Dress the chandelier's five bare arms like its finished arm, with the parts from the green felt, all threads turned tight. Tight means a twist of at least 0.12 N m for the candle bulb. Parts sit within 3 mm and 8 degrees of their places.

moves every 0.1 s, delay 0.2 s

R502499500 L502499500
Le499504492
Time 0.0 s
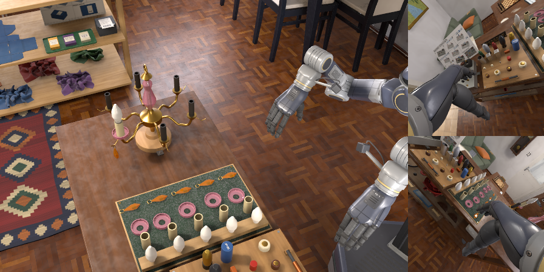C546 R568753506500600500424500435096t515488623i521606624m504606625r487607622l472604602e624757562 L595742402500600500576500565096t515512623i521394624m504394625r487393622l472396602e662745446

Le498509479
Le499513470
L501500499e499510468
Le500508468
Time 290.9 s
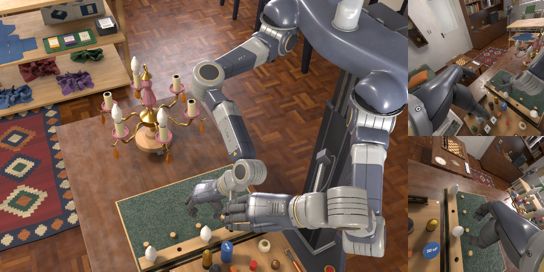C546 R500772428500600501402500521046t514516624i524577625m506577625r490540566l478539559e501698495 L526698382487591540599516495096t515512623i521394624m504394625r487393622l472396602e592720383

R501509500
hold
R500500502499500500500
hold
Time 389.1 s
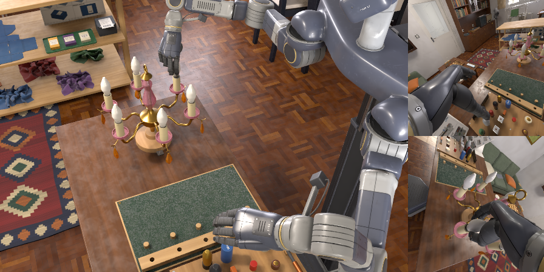C546 R472745571500600505476505403025t514526624i524567625m506566625r491540563l479539557e548703597 L521698373493591541597516480096t515512623i521394624m504394625r487393622l472396602e586720363

R501498499499550503500r500500497l500500498
R501498499499546503500t503522493r500500497l500500498e527486505
R501499499500542503500t503520494l500500498e516486503
R501499499500541502500e504503500
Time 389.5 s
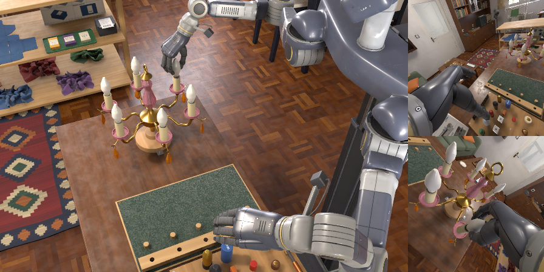C546 R472745572500600504415502447025t514526624i524567625m506566626r491540560l479539554e566703602 L522698373493591541597516480096t515512623i521394624m504394625r487393622l472396602e586720363

R501498499500542502500t503518495i499490497m500490496r499501498l500501498
R501498499500542503500t503517495
R501498499500544503500
R500498499500547503500t503516495r500502499l500501499
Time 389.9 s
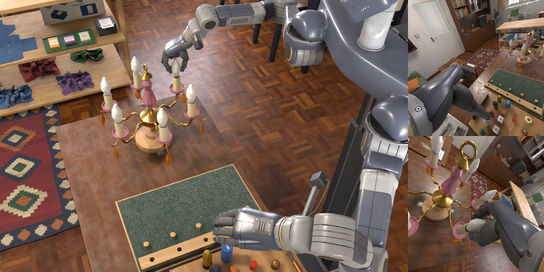C546 R472745572500600504400500509025t514526624i524567625m506566626r490540557l479540552e569701603 L521698373493591541597516480096t515512623i521394624m504394625r487393622l472396602e586720363

R500498499501550502500t503518495i498490497e453497491
R500498499501552502500t503520494i498489497m500489495
R500498500501554502500t504522494i497488497m499488495r500501499e445495480
R500498500501553502500t503518495i498490497m499490496e449478478
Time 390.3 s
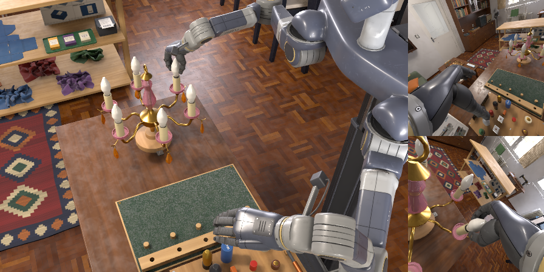C546 R472745571500600503432497573025t514526624i525566625m506566626r490542556l478541551e555700600 L522698373493591541597516480096t515512623i521394624m504394625r487393622l472396602e586720363

R500498500501541502500t502507499i499497499m500496499r499500500e462471482
R500498500501525501500t500499500i501501500m501501500r500499500e477474486
R501497501501506500500t501498500i501502500m501502500e491473493
R501497501501488499500t501497500i500503500m500503500e506470501
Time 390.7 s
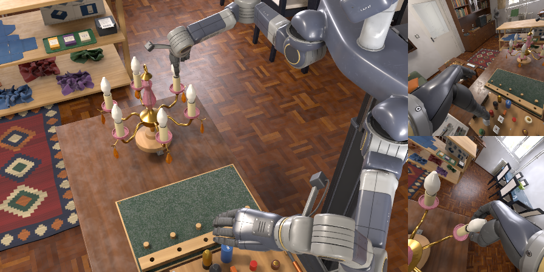C546 R472745571499600504493496600026t513526624i524567626m506566626r490542556l478541551e536693592 L521698372493591541597516480096t515512623i521394624m504394625r487393622l472396602e586720363

R501498501500469499500t501496500i500504500m500504500e522476510
R502500500500454498500t501496500i500505500m500506499r500499502l500500503
R503500500500447497500t501497500i500503500m500504499r500499506l500499503
R502499500500446498500t501500501r500499505l501498506
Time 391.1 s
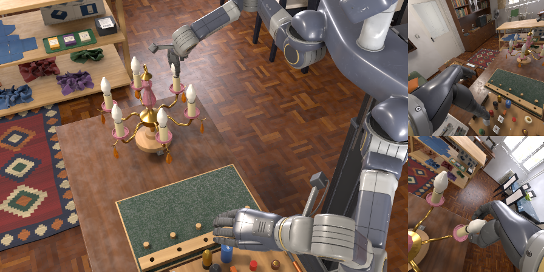C546 R471745571499600504465496594034t514521624i525571626m506571626r490542556l478541551e539682593 L521698372493591542597516480096t515512623i521394624m504394625r487393622l472396602e586720363

R501499500501450499500t501501500i499500500l500499503
R501500500501454498500r500501504e538503508
R500500500500457498500m500499500l500500502
R500499500499461499500
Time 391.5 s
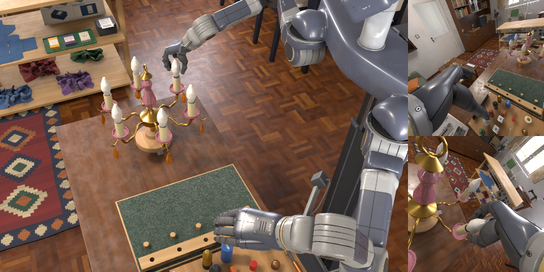C546 R472745571500600505409498541038t515520624i524573626m506574625r490540561l478540556e560682601 L522698373493591541597516480096t515512623i521394624m504394625r487393622l472396602e587720363

R501498501499463499500r500500502
R501498501500464499500l500500502
R500499501500464499500r500499501
R500500500500463499500e489538499
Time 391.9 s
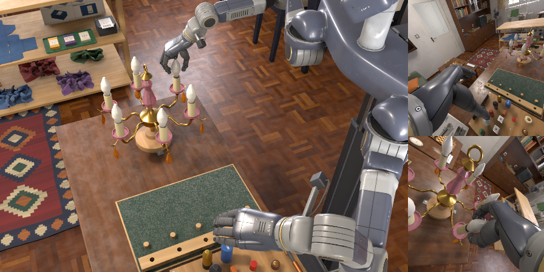C546 R472744571500600505401501483037t515521624i524573626m506573625r490541565l478540558e570686603 L522698373493591542597516480096t515512623i521394624m504394625r487393622l472396602e586720363

R500500500500458499500e477545495
R501500501501452498500l501499500
R502500500501448497500t500504500i500494500m500495500
R501499500501446497500e450496487
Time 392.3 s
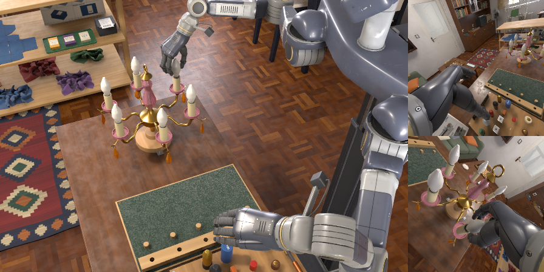C546 R472745571499600504429502429037t515521624i524573626m506573625r490540566l478540559e566701602 L522698373493591542597516480096t515512623i521394624m504394625r487393622l472396602e586720363

R501499500500453498500i500494500m500495500
R501499500500468499500t500503500i500499500m500496500
R501499500501482499500t500507499i499496499m500497499r500500499e481493492
Rt501516496i499492497m500494497r500500497l500500498
